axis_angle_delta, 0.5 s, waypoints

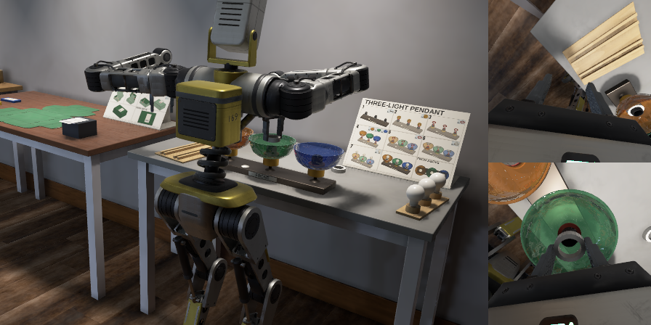R 333 3 154, 0 0 -100, 94 -33 0, 55. L 250 469 197, 0 0 -100, 60 -80 0, 66. Base. Camera -1179 -831 599, 81 51 -30, 54 -84 5

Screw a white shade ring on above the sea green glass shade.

right position: -0.1 0.0 -3.8; rotation: -0.63 0.58 -0.51 0.1; gripper: 4.9
left position: 0.0 0.0 0.0
